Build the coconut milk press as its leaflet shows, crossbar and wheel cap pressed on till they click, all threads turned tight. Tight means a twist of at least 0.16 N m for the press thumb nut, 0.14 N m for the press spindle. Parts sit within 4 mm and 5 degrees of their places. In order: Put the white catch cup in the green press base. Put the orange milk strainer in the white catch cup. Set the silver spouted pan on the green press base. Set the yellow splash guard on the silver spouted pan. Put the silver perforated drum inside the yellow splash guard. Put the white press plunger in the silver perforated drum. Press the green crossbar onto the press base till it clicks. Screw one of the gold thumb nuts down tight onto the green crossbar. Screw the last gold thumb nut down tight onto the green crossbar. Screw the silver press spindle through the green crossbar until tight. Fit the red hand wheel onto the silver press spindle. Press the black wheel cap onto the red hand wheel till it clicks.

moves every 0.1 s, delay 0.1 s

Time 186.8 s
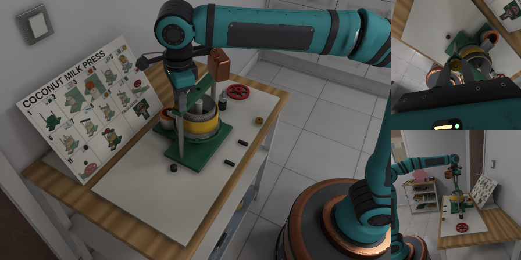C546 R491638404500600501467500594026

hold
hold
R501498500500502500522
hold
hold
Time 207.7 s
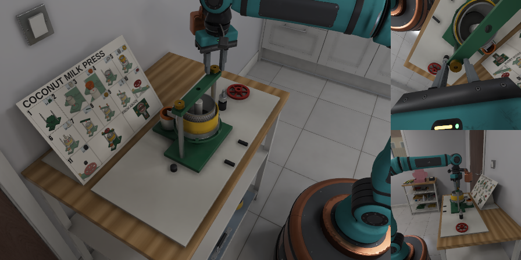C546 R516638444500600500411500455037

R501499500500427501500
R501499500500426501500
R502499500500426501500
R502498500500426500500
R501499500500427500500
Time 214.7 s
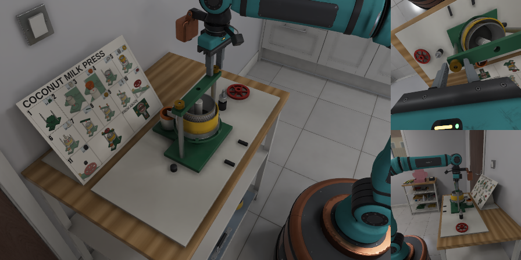C546 R515638444500600500444500417037

R502498499500427501500
R502499499500427500500
R501499500500427500500
R501499500500427500500
R501499500499427500500
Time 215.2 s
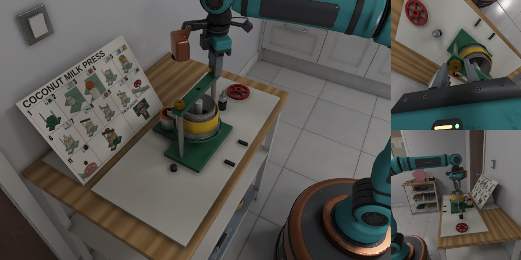C546 R516638444500600500540500408037

R501498500499427500500
R501499500500426500500
R501499500500426500500
R502499500500427500500
R502498500500427500500
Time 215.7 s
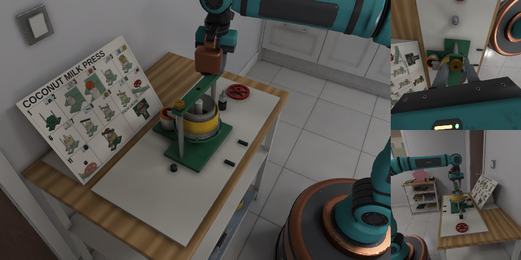C546 R516638444500600500599500485037

R501499500500428500500
R501499500500443500500
R501499500500465500500
hold
hold
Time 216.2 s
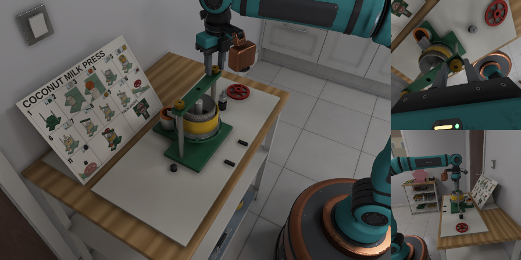C546 R516638444500600499580500560037

R501498500501499500500
hold
hold
R502499500500500500500
R502499500500507500463
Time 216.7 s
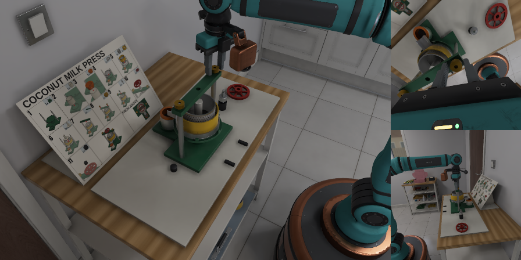C546 R516638444500600500579500562037

R502499500500527500500
R501499500500549500500
R501499500500564500500
R501499500500571500500
R501499500500573500500
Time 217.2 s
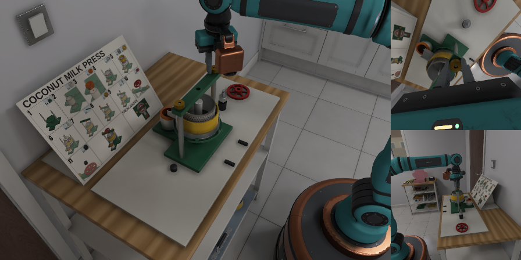C546 R516638444500600500599500517025

R501499500500573500500
R501499500500573500500
R501499500500573500500
R501499500500574500500
R501499500500574500500
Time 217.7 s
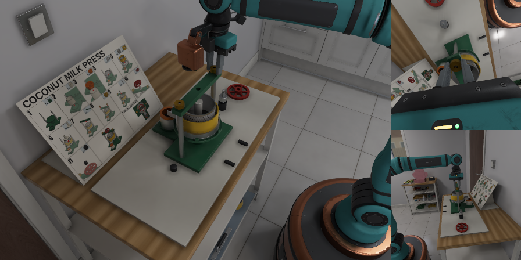C546 R516638444500600500567500426025

R501499500500573500500
R502499500500573500500
R502499500500573500500
R502499500500573500500
R502499500500573500500
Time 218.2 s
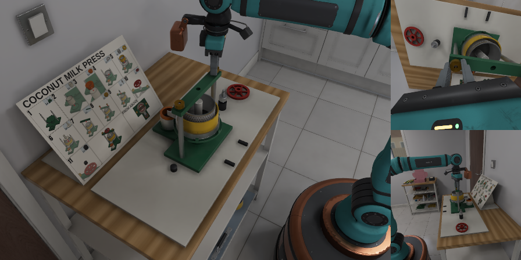C546 R516638444500600500472500404025

R502499500500573500500
R502499500500574500500
R502499500500574500500
R502499500500574500500
R502499499500573500500
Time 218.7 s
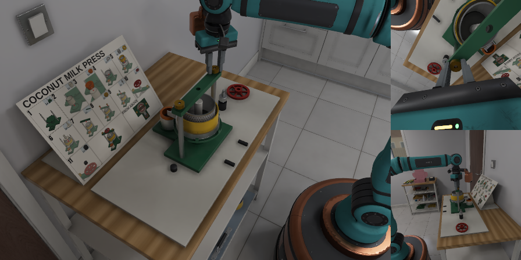C546 R516638444500600500404500473025

R502499499500573500500
R502499499500573500500
R502499499500573500500
R502499499500573500500
R502499499500573500500
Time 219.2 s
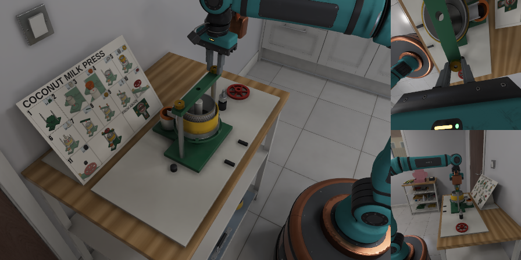C546 R516638444500600500425500567025

R502499499500573500500
R501499499500571500500
R501499499500553500500
R501499499500531500500
hold
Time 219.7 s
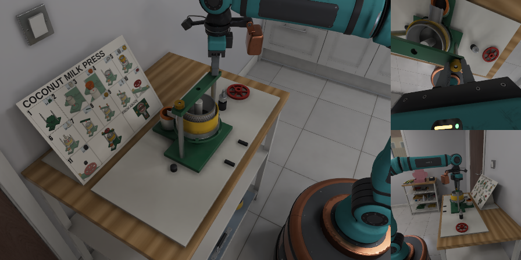C546 R516638444500600500507500600025

R501499499500504500500
hold
hold
hold
R501499500500477500512
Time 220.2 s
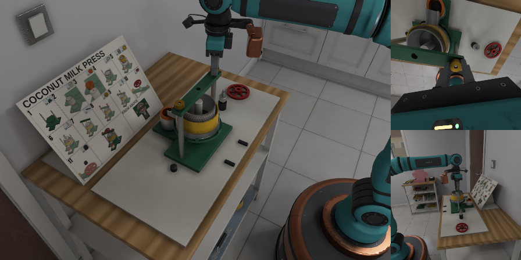C546 R516638444500600500514500599025

R501499500500455500500
R501499500500437500500
R501499500500430500500
R501498500500429500500
R502498500501429500500
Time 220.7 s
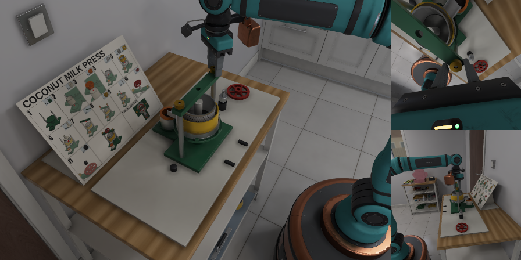C546 R516638444500600500451500587037

R502498500501429500500
R502499499501429500500
R501499499500428500500
R501499500500428500500
R501499500500429500500
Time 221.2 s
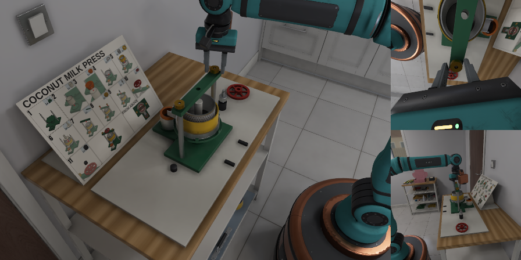C546 R516638444500600501400500508037

R501498500500429501500
R501498500500429501500
R501498500500429501500
R501499500500429500500
R502499500500429500500
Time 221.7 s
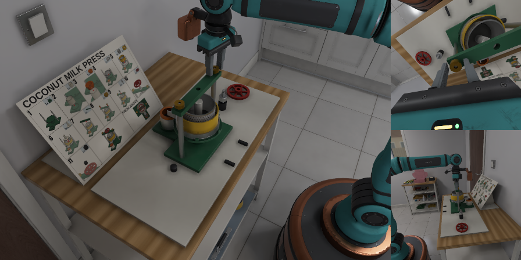C546 R516638444499600501438500422037

R502499500500428500500
R502499500500428500500
R501499500500429500500
R501499500500429500500
R501499500499429500500
